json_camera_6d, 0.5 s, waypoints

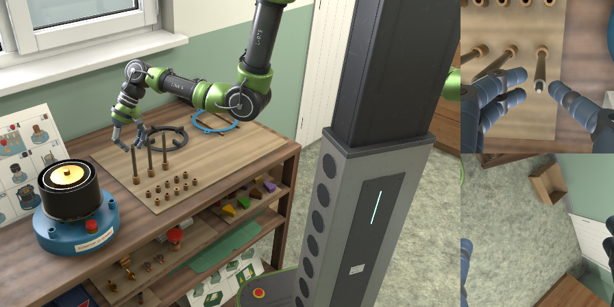R 452 -139 1429, -23 39 89, -30 -90 32, 126, tips 0 -75 146, 12 74 147, -12 74 147. L -312 -26 1340, 2 81 58, -78 38 -49, 21, tips 0 20 145, 12 -18 147, -12 -18 147. Base. Camera 909, 3 -82 -57
{"right": {"position": [0.452, -0.139, 1.429], "rotation": [-0.926, 0.190, -0.327, -0.298, -0.899, 0.320], "gripper": 0.126, "thumb": [0.000, -0.075, 0.146], "index": [0.012, 0.074, 0.147], "middle": [-0.012, 0.074, 0.147]}, "left": {"position": [-0.312, -0.026, 1.340], "rotation": [0.620, 0.446, -0.645, -0.784, 0.378, -0.493], "gripper": 0.021, "thumb": [0.000, 0.020, 0.145], "index": [0.012, -0.018, 0.147], "middle": [-0.012, -0.018, 0.147]}, "base": [0.000, 0.000, 0.000]}

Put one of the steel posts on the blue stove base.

{"right": {"position": [0.452, -0.139, 1.429], "rotation": [-0.926, 0.190, -0.327, -0.297, -0.900, 0.320], "gripper": 0.126, "thumb": [0.000, -0.075, 0.146], "index": [0.012, 0.074, 0.147], "middle": [-0.012, 0.074, 0.147]}, "left": {"position": [-0.313, -0.024, 1.342], "rotation": [0.620, 0.446, -0.646, -0.784, 0.378, -0.493], "gripper": 0.010, "thumb": [0.000, 0.015, 0.145], "index": [0.012, -0.013, 0.147], "middle": [-0.012, -0.011, 0.147]}, "base": [0.000, 0.000, 0.000]}
